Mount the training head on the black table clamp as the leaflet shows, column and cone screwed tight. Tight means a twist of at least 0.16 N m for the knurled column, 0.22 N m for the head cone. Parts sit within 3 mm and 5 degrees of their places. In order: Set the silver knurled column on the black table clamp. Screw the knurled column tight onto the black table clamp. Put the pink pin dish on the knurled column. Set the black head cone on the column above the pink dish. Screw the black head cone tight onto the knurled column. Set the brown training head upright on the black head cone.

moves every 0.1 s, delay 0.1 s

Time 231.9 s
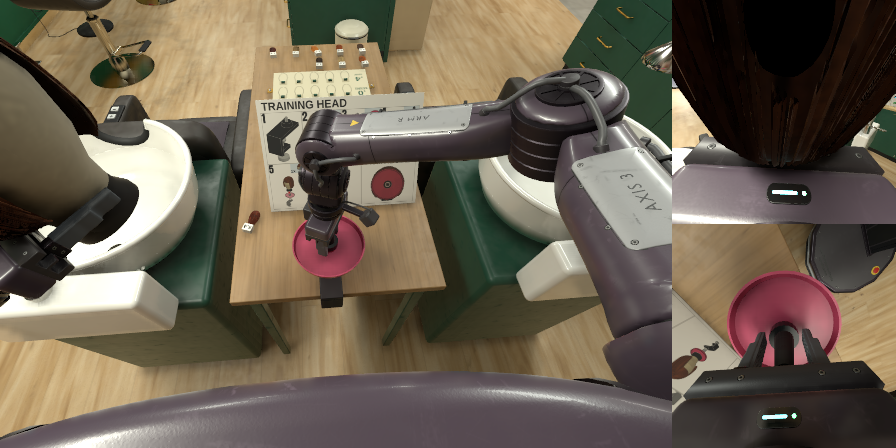C558 R497658337500600499482499402051e560556314 L430575312559489580581500441058e381531198 E496557

R502499499500447500500
R501499498500447500500
R501499499500447500500e489484500
R501499499500447501500
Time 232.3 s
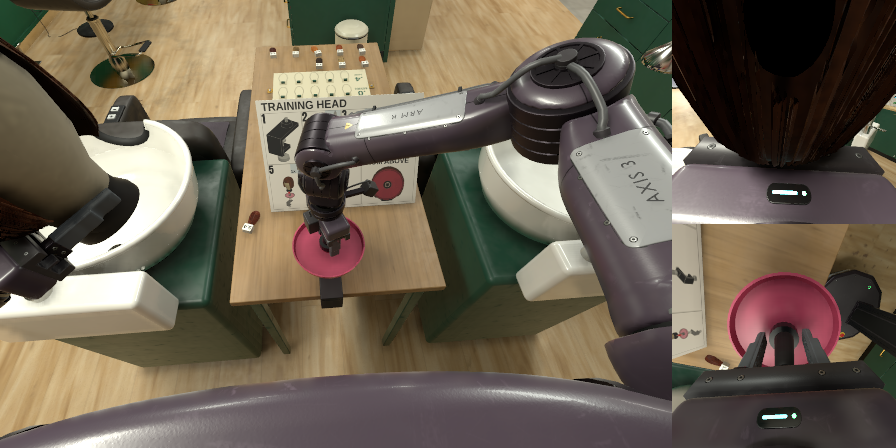C558 R497658337501600500567499426051e556549315 L430575312559489580581500441058e381531198 E496557

R501499499500447501500
R502499499500447500500
R502499499500447500500e493491499
R501499499500447501500e498499500
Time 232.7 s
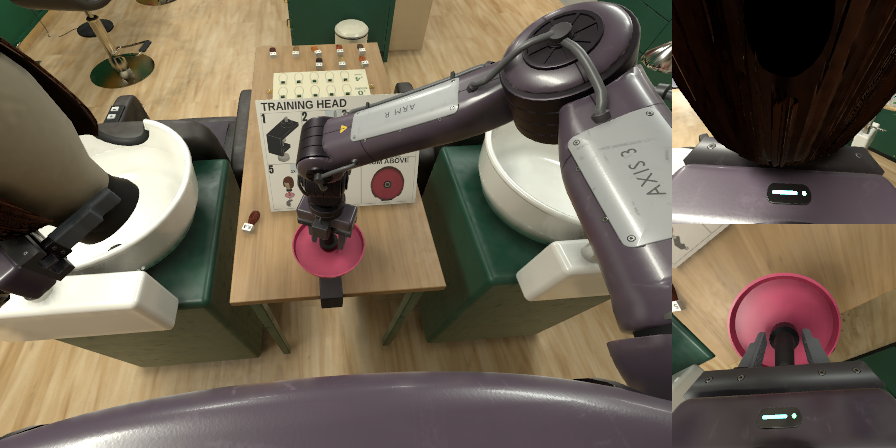C558 R497658337500600499600500498051e553544314 L430575312559489580581500441058e381531198 E496557

R501499499500447501500e499502500
R502500499500447500500e498501500
R502499499500447500500e497501500
R501499499500447500500e498501500
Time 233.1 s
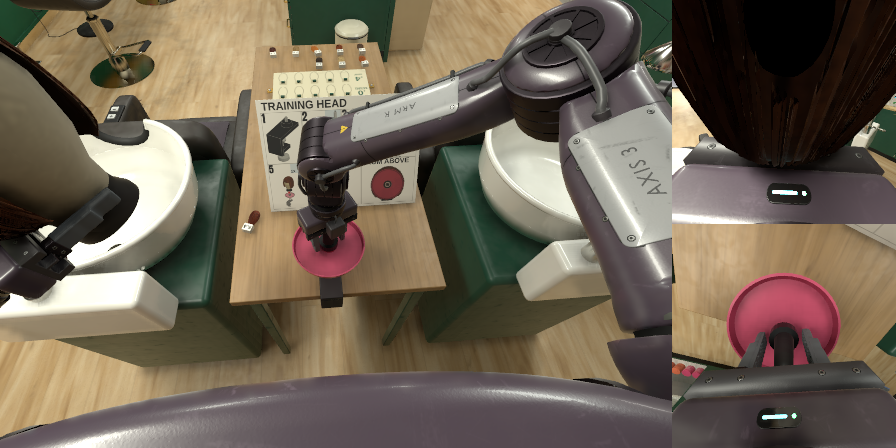C558 R497658337501600499570500571051e553544314 L430575312559489580581500441058e381531198 E496557

R501499498500447501500e499502500
R501499498500447501500e499501500
R501499499500447500500e497501500
R502500499500447500500e497501500
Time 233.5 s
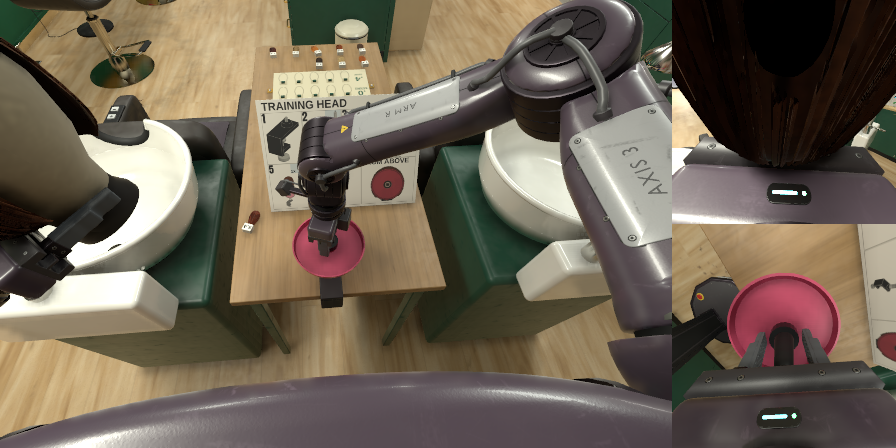C558 R497658337501600500497500600051e553543314 L430575312559489580581500441058e381531198 E496557

R501499499500447501500e498499500
R501499499500447500500e498500500
R501499499500447500500
R501499499500456500500
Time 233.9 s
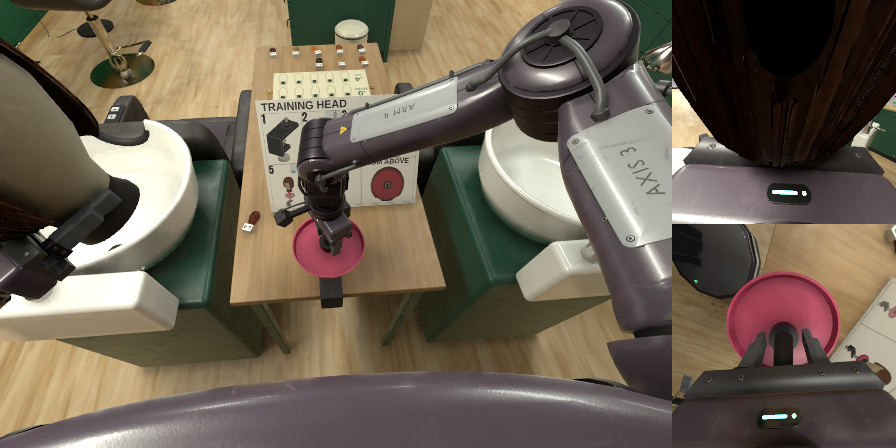C558 R497658337501600499432501573051e552542314 L430575312559489580581500441058e381531198 E496557

R501499499500477500500
R501499498500493501500
hold
R502499499500500500479
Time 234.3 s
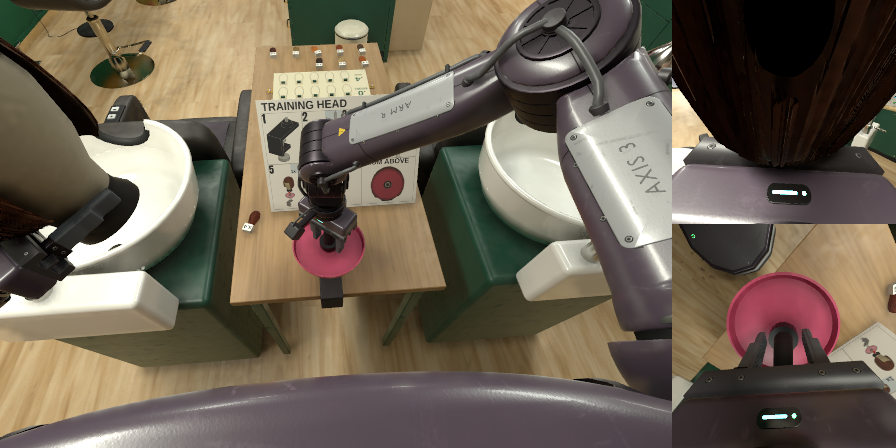C558 R497658337500600500418500557051e551540314 L430575312559489580581500441058e381531198 E496557

hold
hold
hold
hold
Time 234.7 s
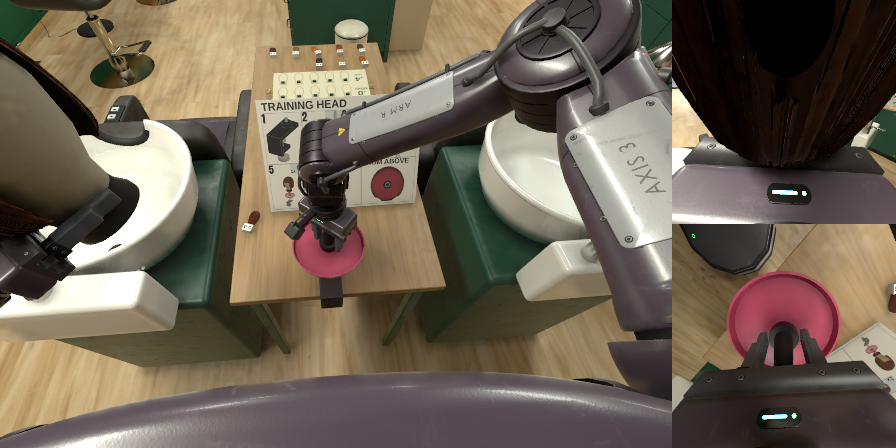C558 R497658337500600500418501557041e551540314 L430575312559489580581500441058e381531198 E496557

hold
R501500499500509500500
R501500499500530500500
R501500499501546500500
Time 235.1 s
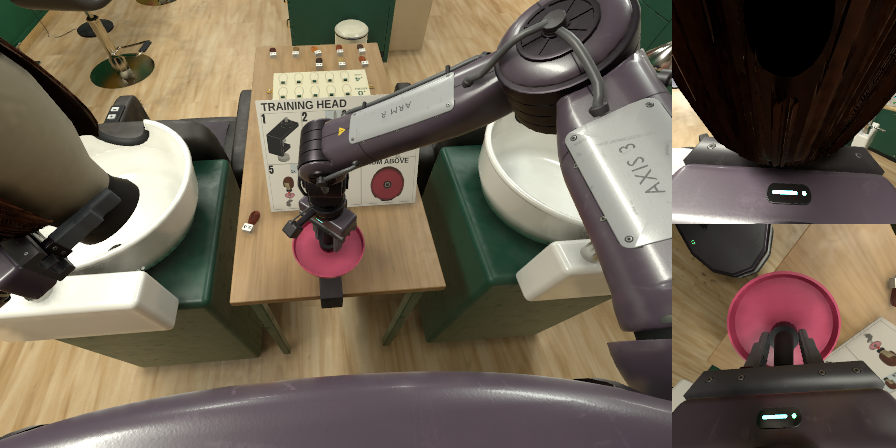C558 R497658337501600500439501579040e552542314 L430575312559489580581500441058e381531199 E496557

R501500499501552500500
R501500499500553500500
R501500499500554501500
R501500499501553501500
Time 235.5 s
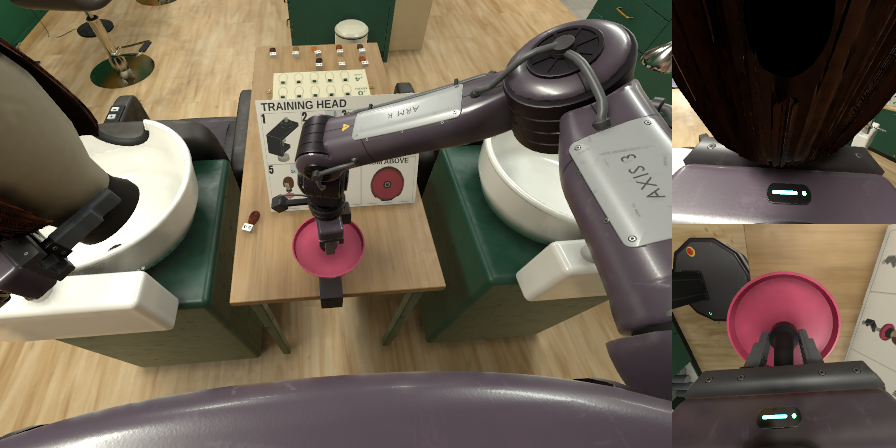C558 R497658337500600499515500599040e557549315 L430575312559489580581500441058e381531199 E496557

R500500499501553500500
R501500499501553500500
R501500499501553500500
R501500500501553500500
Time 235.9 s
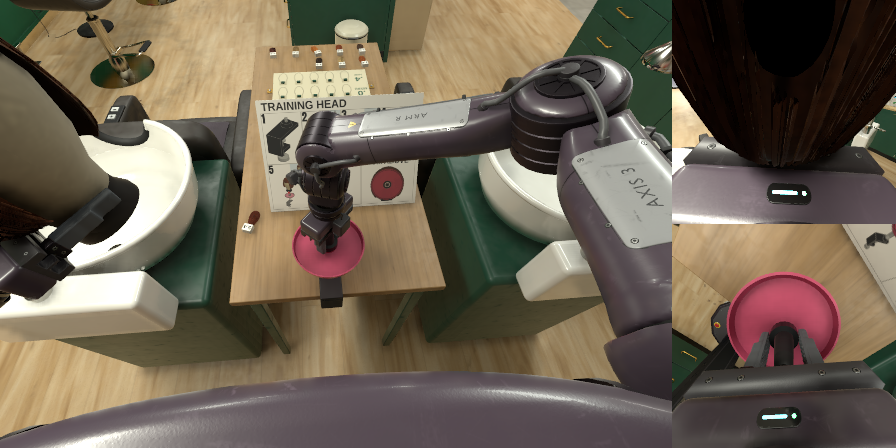C558 R497658337500600499576500566040e560557314 L430575312559489580581500441058e381531198 E496557

R501500500501553500500e501512499
R501500500501553500500
R501500500500553500500
R501500500500553499500
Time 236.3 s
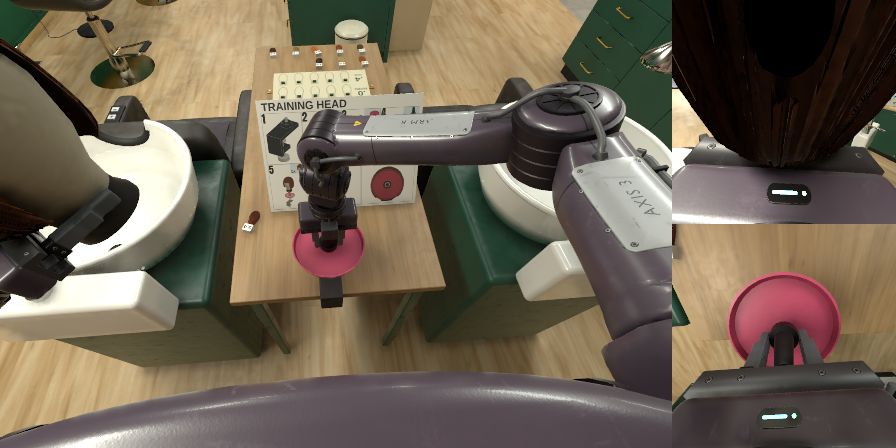C558 R497658337500600500600500490040e562563314 L430575312559489580581500441058e381531199 E496557

R501500500500553499500e498503499
R501500499500553500500e497496501
R501500499500553499500e497498500
R501500499500553499500e496500500
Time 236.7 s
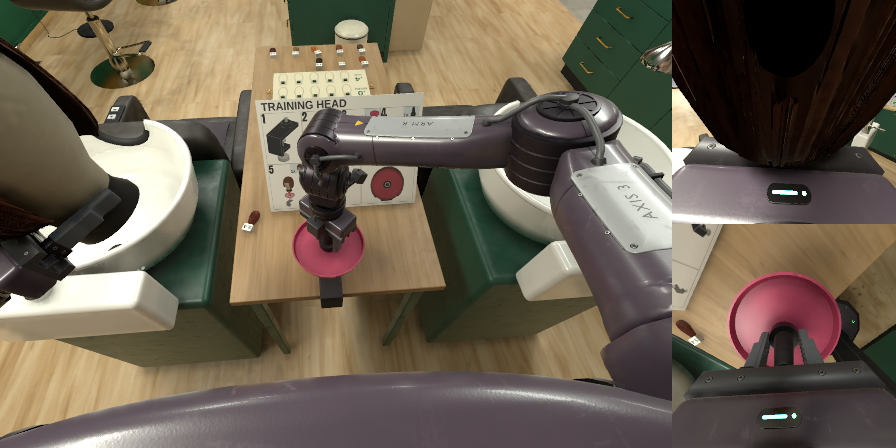C558 R497658337500600500554500416040e562563314 L430575312559489580581500441058e381531199 E496557

R501500499500553500500e497501500
R501500499500553500500e497501500
R501500499500553500500e497502500
R501500499500553500500e498500500
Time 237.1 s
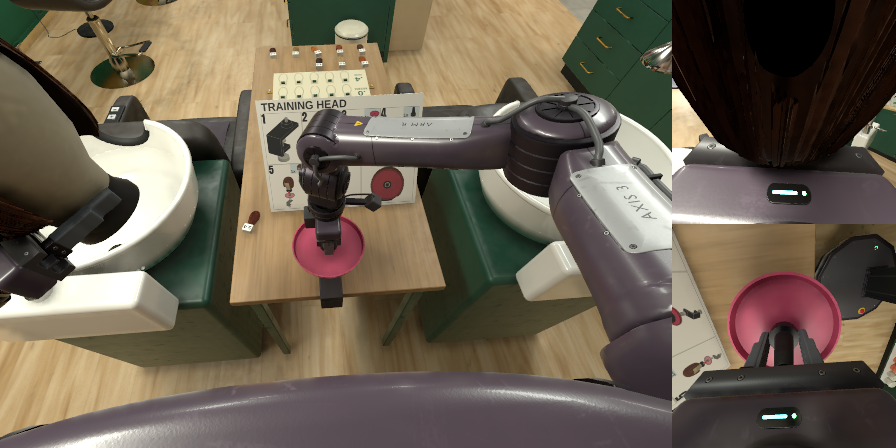C558 R497658337500600500487500401040e562564314 L430575312559489580581500441058e381531199 E496557

R501500499500554500500e498501500
R502500499500551500500e496499501
R502499499500542500500
R502499499500532500500
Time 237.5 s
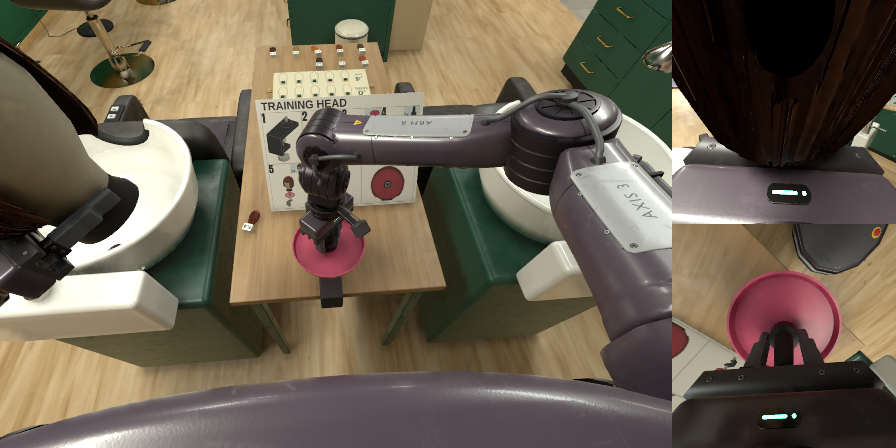C558 R497658337500600500425500434042e562563313 L430575312559489580581500441058e381531198 E496557

R502499498500524500500e499504499
R502499498500519500500
R501499499501514500500
R501499499501509500500
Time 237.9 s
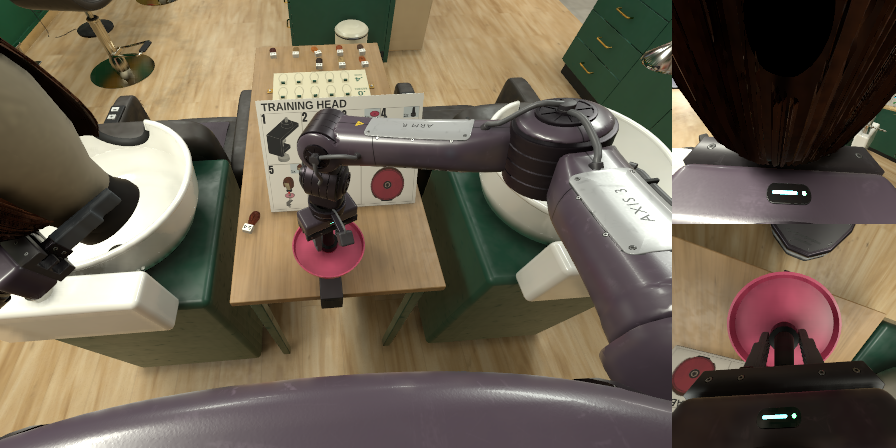C558 R497658337500600500409500458040e562565313 L430575312559489580581500441058e381531199 E496557

R501499499500505500500
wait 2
R501499499500502500515
R502498498500500500520
R501491498500489501500e498484503
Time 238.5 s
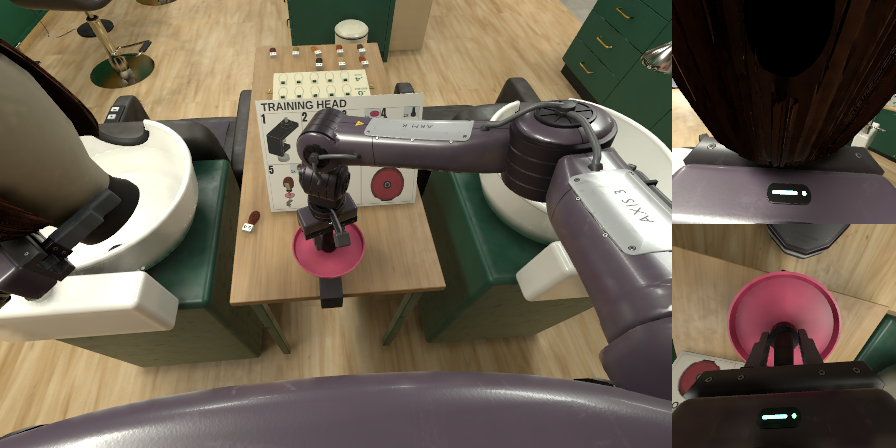C558 R497658337501600500408500460040e562565313 L430575312559489580581500441058e381531198 E496557

R501482498500475500500e496473504 L503499499
R501468499500461500500e496461503 L510502500500503501500
R503465498500452500500e498459502 L518507503500505501500
R502463499500448500500e497461499 L527514509499508501500
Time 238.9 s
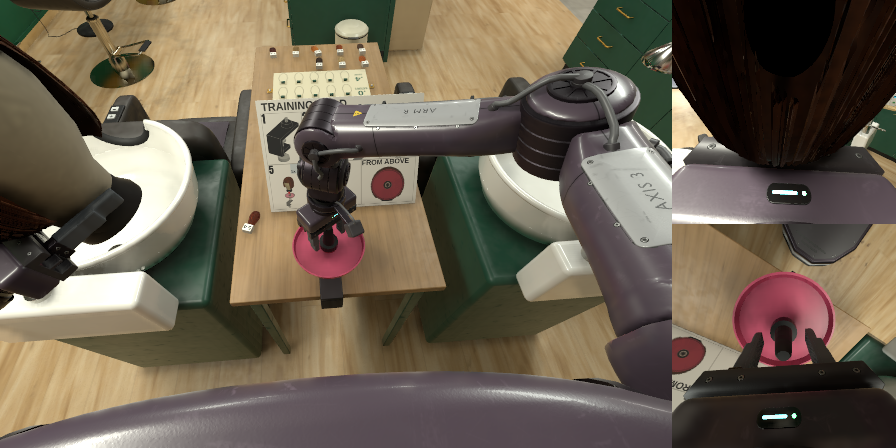C558 R497649337500600500435500424060e562550315 L432576313561489578579500438058e379533202 E496557

R504465500500450500500 L534519513499510501500
R513473501505463501500 L537521514499511501500
R526481501510476504500 L538520513499511501500
R538482500515478506500 L539520511499512502500
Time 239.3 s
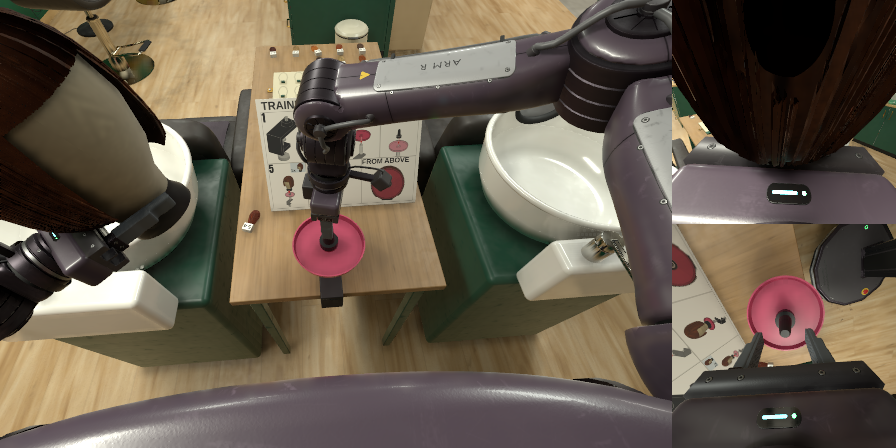C558 R501635337498600505494505400060e572538312 L447585319573491568569500427058e372545217 E496557

R545479500519475506500 L539520510499512502500
R547479500521470505500 L538519510499511501500
R545481500522466504500 L536519511499511501500
R538486502522467502500 L532518511500510502500
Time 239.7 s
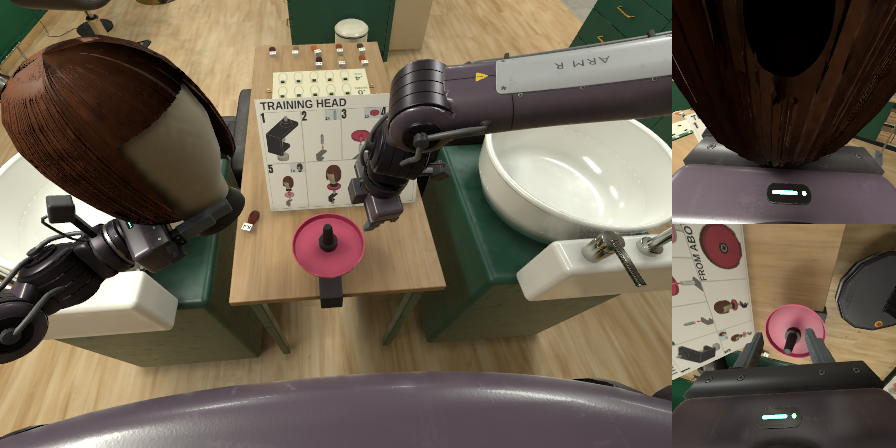C558 R519627338482594530533534412060e603534296 L462595324584493554554500416058e370558234 E496557

R532492504521469500500 L528516510500509501500
R528497505521469499500 L526515509499508501500e508518533
R524503506522469499500 L526515508499508501500
R521507507523470499500 L526515508500508501500
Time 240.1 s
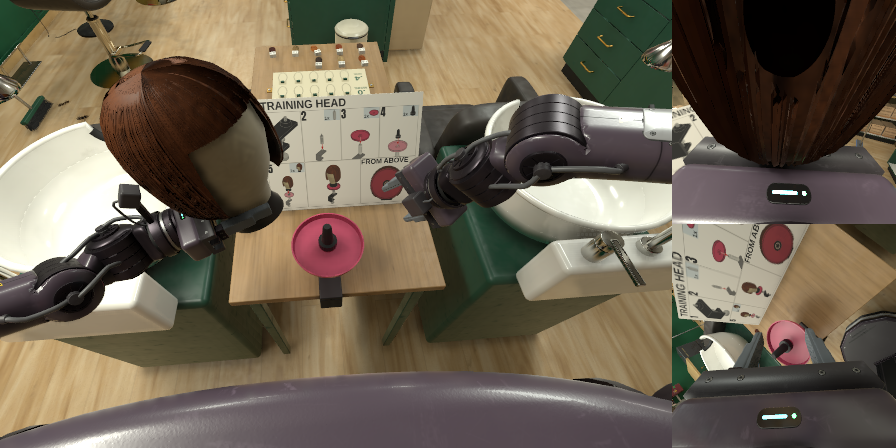C558 R534625341461579547569559458060e623544273 L476604330591494540540500409058e372567248 E496557

R520511507526471499500 L528516509500509501500
R519514506529472498500 L531517510499510502500
R518515502528475497500 L530518510499509503500
R515512497524480497500e504513482 L526518508499507503500e509508517
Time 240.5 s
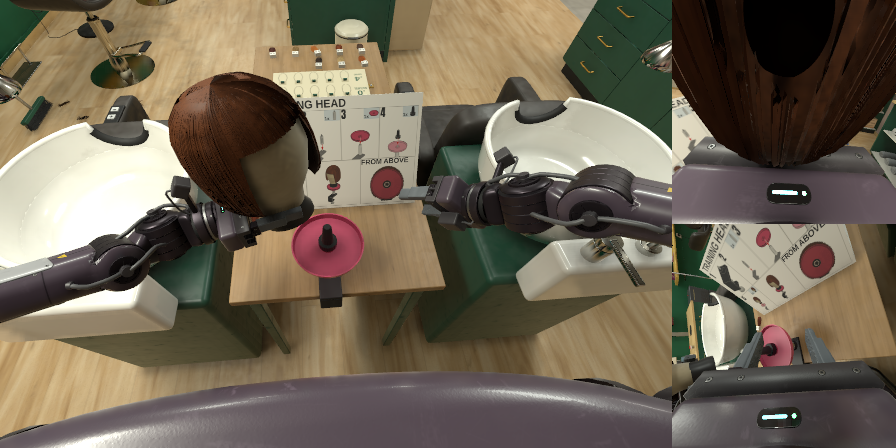C558 R542631344442560554577562514060e629552257 L489612334596496527527500404058e379575262 E496557

R512508493519486497500 L520517506499505504500e515508523
R511508490517488496500 L515515504499503506500
R508505486515489496500 L512514502499501507500
R508502479518486495500 L511513501499501508500
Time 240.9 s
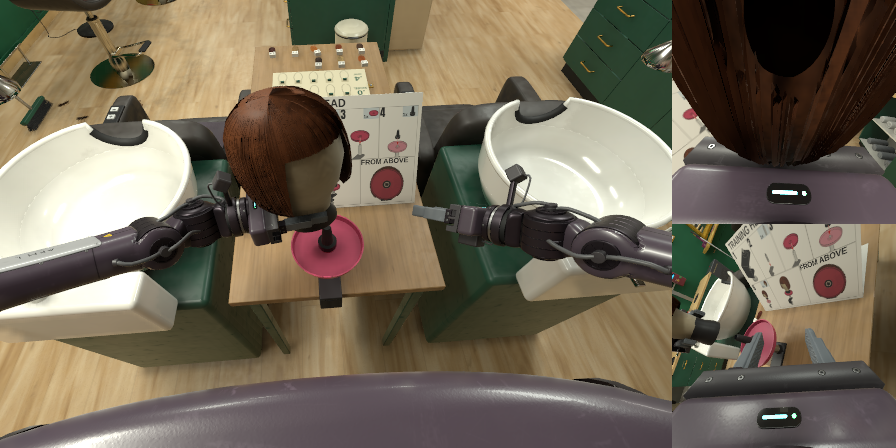C558 R546634340434549556574551543060e630555251 L497620337598505522522500402058e384577269 E496557

R510504467522482493500 L509514500499500508500
R509503456525478493500 L508511500499500507500
R505504450526478493500 L505507500499500504500
R502505451525480494500 L502502499
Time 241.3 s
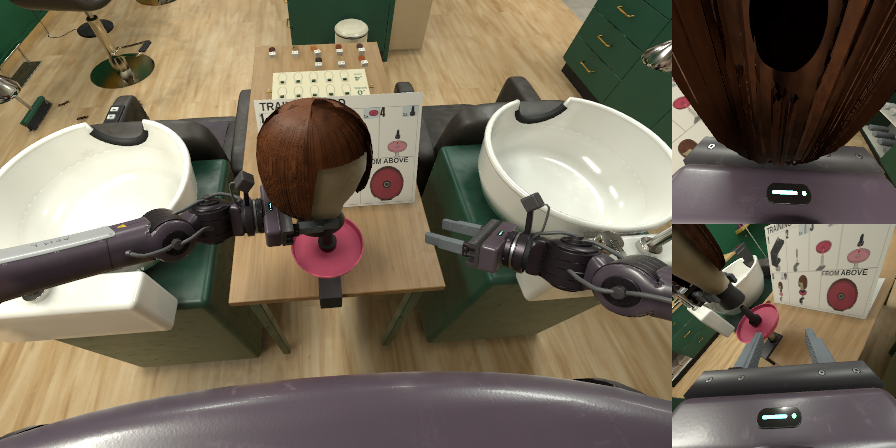C558 R550635325423539551562526574060e631553241 L501626338597515521521500402058e386577273 E496557

R500505459519484496500
R499503472513489498500 L498498499
R498502484508494499500
R498501493
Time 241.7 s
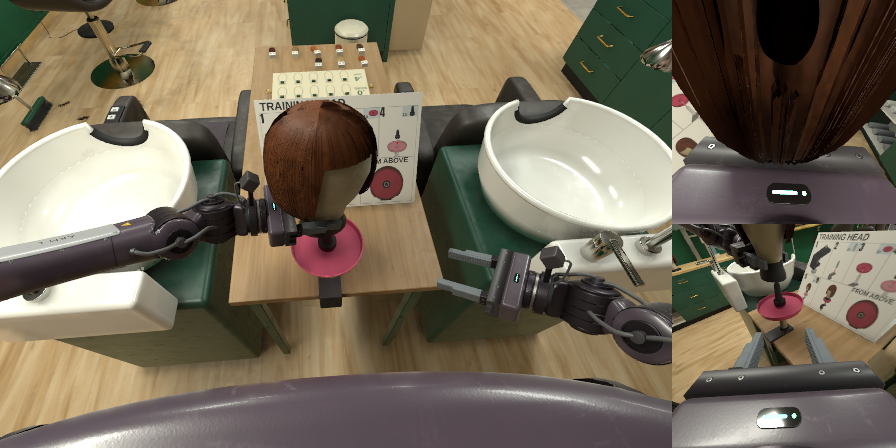C558 R551637311415531544546501589060e631552239 L501626338597515521521500402058e387577273 E496557

hold
L499498498501500500500
hold
hold
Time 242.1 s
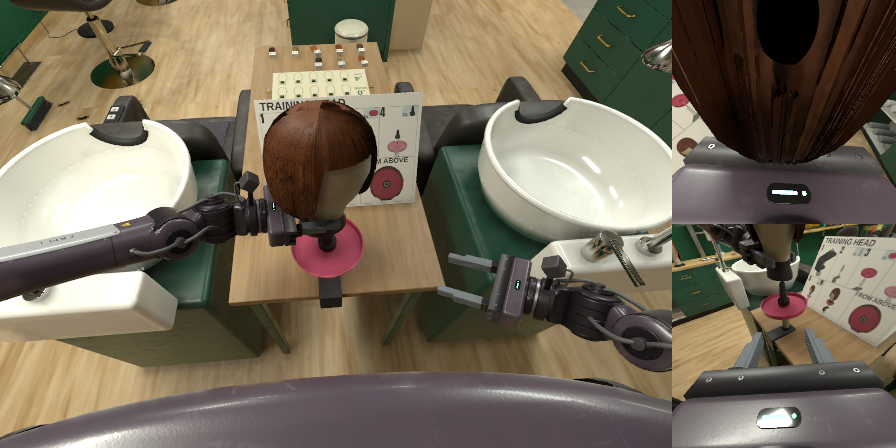C558 R550638310415530543545500589060e631552239 L501626338597515521521500402058e387577273 E496557

hold
hold
R498499499 L499497499
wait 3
L499499499
L500500499
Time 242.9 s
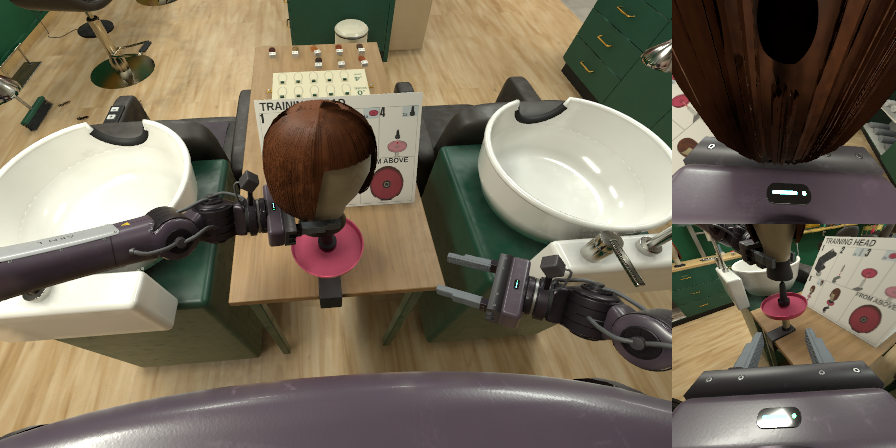C558 R550638310415530543545500589060e631552239 L501626338597515521521500402058e387577273 E496557

L502501500
L502502500
L502502500
L501502499
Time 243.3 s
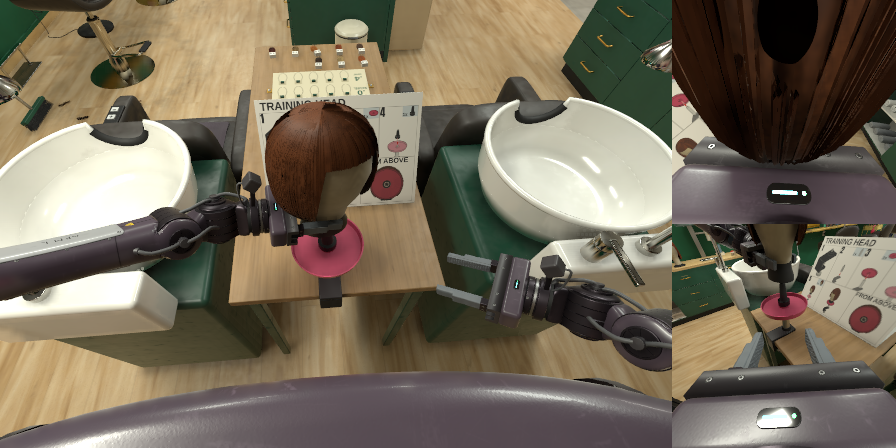C558 R550638310415530543546500589060e631552239 L502628339597515521521500402058e388578274 E496557

L500502499
L499502499
L499503499
L499503499
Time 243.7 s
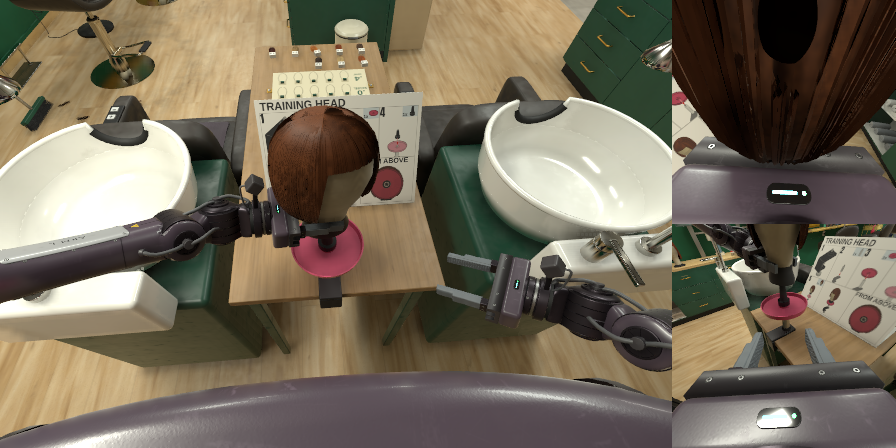C558 R550638310415530543546500589060e631552239 L502630339597515521521500402058e389579275 E496557

L499503498
L499502498
L499501498
hold
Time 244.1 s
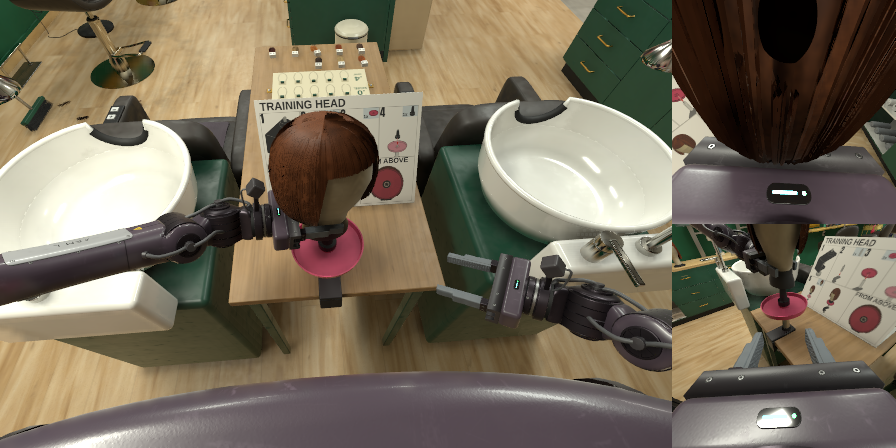C558 R550638310415530543546500589060e631552239 L502632339597515521521500402058e389580275 E496557

L499499499
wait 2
L499499499500500500505
L499502499
L499504499
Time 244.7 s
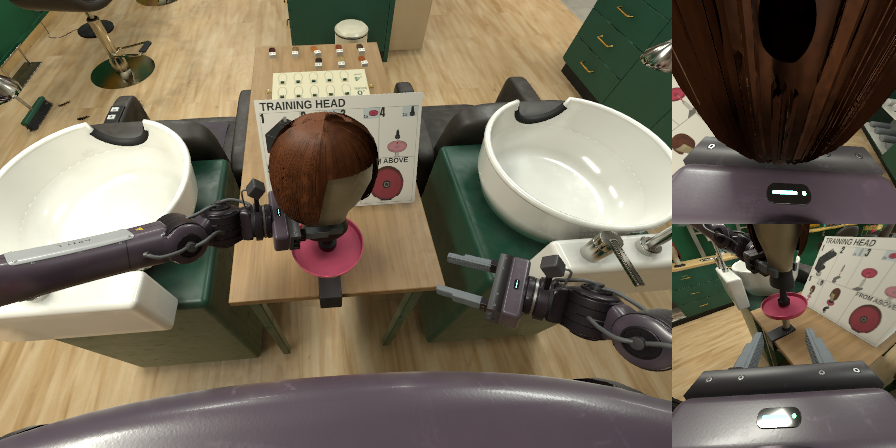C558 R550638310415530543546500589060e631552239 L502632339597515521521500402057e389580275 E496557

L499506499500500499500
L499508499
L499511499
L499513499
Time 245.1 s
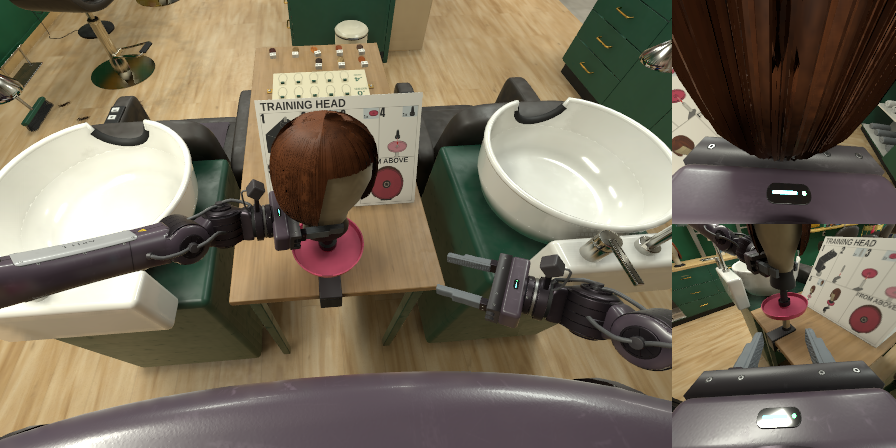C558 R550638310415530543545500589060e631552240 L503632340597513521521501402058e390581276 E496557

L498515499499499501505
L498514499499500501505
L498507498500500500505
L497502497501500499505
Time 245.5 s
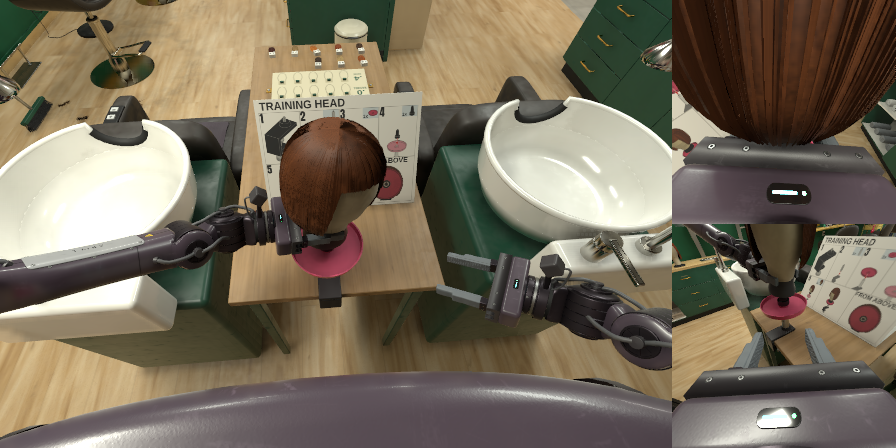C558 R550638310415530543546500589060e631552238 L502638339597513521521500402072e391583275 E496557

L498501497501500499505
L498503498500500500505
L498504498500500500505
L498505498500500499505
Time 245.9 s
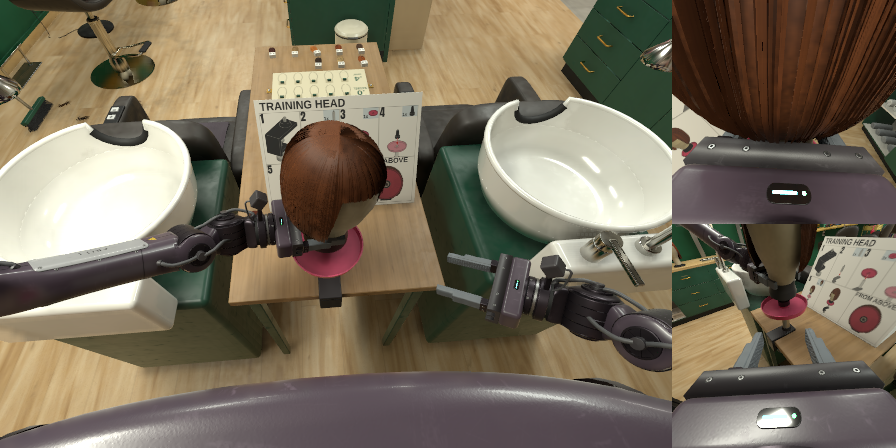C558 R550638310415530543546500589060e631552239 L503639339597512521521501402080e392585275 E496557

L498504498500500499505
L498503498500500500505
L498503498500500500505
L498504498500500500505
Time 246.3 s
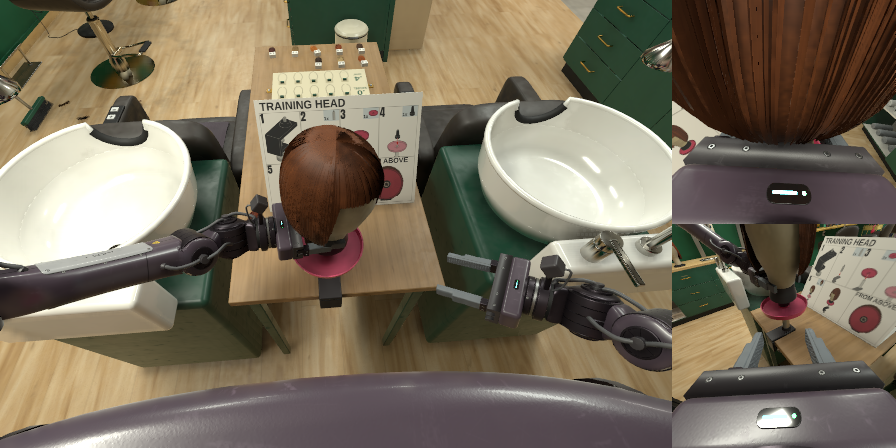C558 R550638310415530543546500589060e631552239 L503641339597511521521500402083e393586275 E496557

L498505498500500500505
L498505498500500499505
L498505499
L499503499499500500505
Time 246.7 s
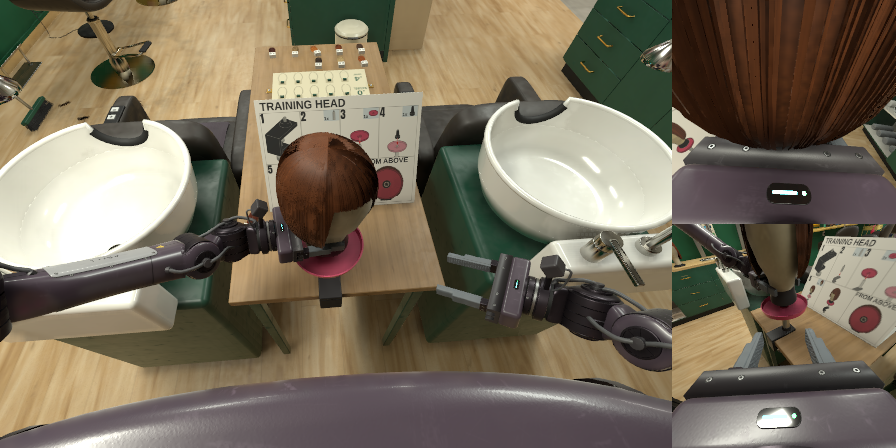C558 R550638310415530543546500589060e631552239 L502644339597510521521500402081e395588275 E496557

hold
hold
L499499499501500500505
hold
hold
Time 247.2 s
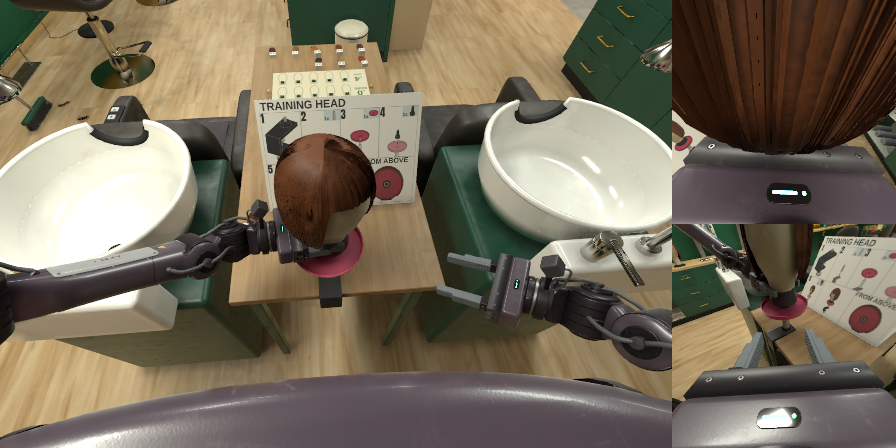C558 R550638310415530543546500589060e631552239 L502644339597510521521499402081e395588275 E496557

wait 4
L500499499501504501500
L500499497501509501500
L500500496501514500500
L500500496501517500505
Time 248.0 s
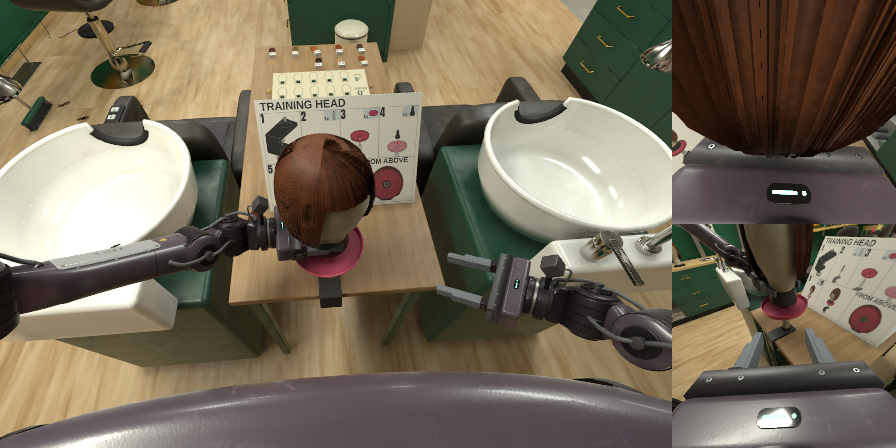C558 R550638310415530543546500589060e631552239 L503644338599510505506499400081e397587279 E496557

L499500495501518500500
L499500495501518500500
L499500495501519501505
L498500495501518501500
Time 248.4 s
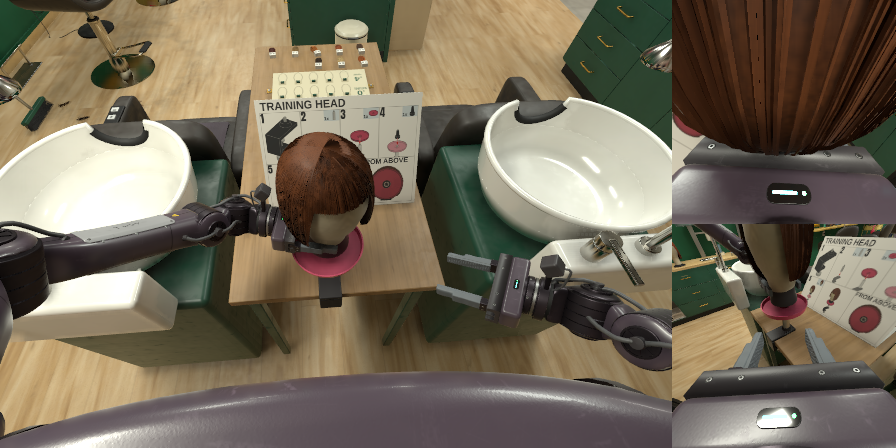C558 R550638310415530543546500589060e631552239 L503644336598510483483499402083e405584288 E496557

L498500496501515500505
L498500497501511500500
L498500498501506500500
hold
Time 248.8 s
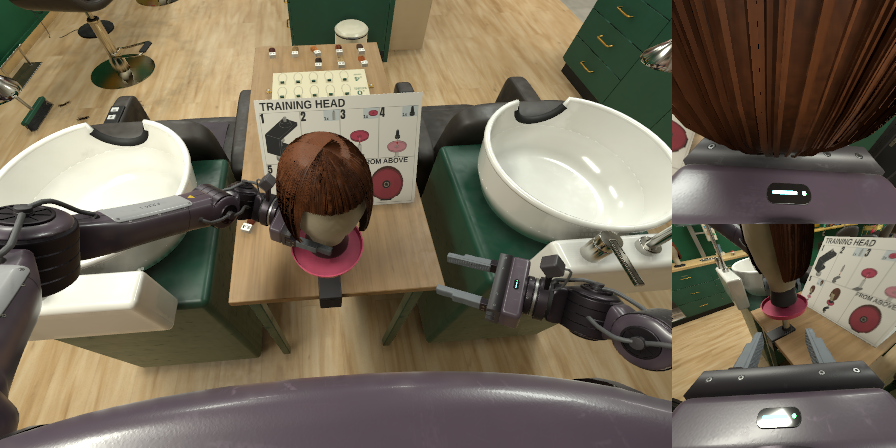C558 R550638310415530543546500589060e631552239 L502644335594510467467499406083e412583292 E496557

hold
hold
hold
L498499499501505500500
L498499498501509500500
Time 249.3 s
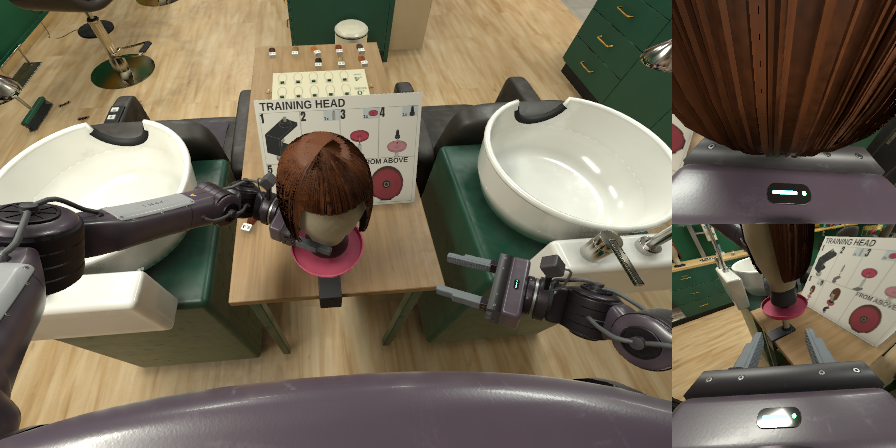C558 R550638310415530543546500589060e631552239 L502644335592510462462499407083e414583294 E496557

L498500497501511500500
L498499497501510500500
L498499499501506500505
hold
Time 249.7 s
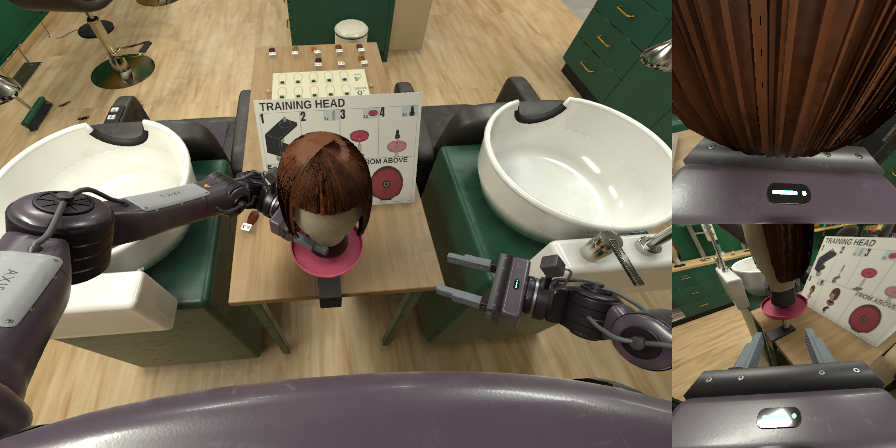C558 R550638310415530543546500589060e631552239 L502644334587510452452499412081e421582296 E496557

hold
L499499500501500500505
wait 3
L499498499500500500500
hold
hold
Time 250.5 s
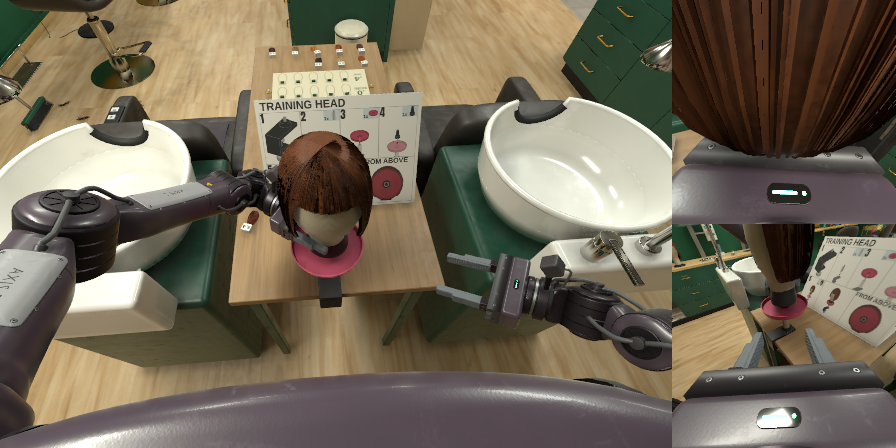C558 R550638310415530543546500589060e631552239 L502644334587510452452499412081e422582297 E496557

hold
L499498498
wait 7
L499499498500500500524
hold
hold
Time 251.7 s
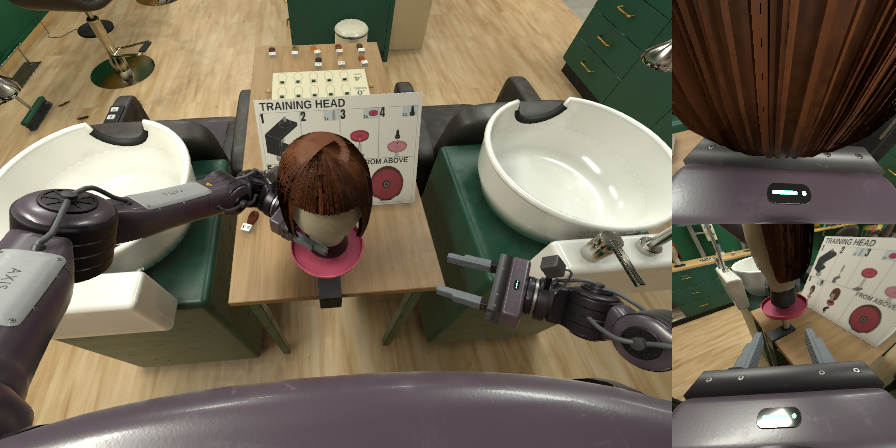C558 R550638310415530543546500589060e631552239 L502644334587511452452499413081e421582296 E496557

hold
hold
hold
L498500500
